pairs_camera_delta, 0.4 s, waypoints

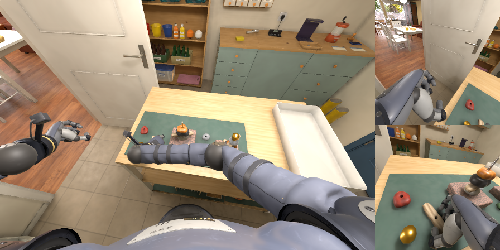R -184 109 744, -27 33 90, 72 -56 42, 29, tips 16 16 107, 16 77 108, 6 44 74, -10 40 66, -22 39 60. L -396 23 525, 41 6 91, 77 51 -38, 24, tips 16 -20 106, 17 -74 108, 6 -43 74, -10 -40 66, -21 -39 60. Base. Head -5 53. Camera 683, 0 -60 -80

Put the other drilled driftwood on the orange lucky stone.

R: position x=-3 y=+3 z=+7 rotation rx=+0.2 ry=-0.6 rz=-0.3 grip=-4 thumb thumb_x=+1 thumb_y=+3 thumb_z=+0 index index_x=+1 index_y=-5 index_z=+0 middle middle_x=+0 middle_y=+0 middle_z=+0 ring ring_x=+0 ring_y=+0 ring_z=+0 little little_x=+0 little_y=+0 little_z=-1 | L: position x=+0 y=+0 z=+0 grip=+1 thumb thumb_x=+0 thumb_y=+0 thumb_z=+1 middle middle_x=+0 middle_y=+0 middle_z=+0 ring ring_x=+0 ring_y=+0 ring_z=+0 little little_x=+0 little_y=+0 little_z=+0 | base forward=+0 left=+0 turn_left=+0.0 | head pan=+0.1 tilt=+0.0
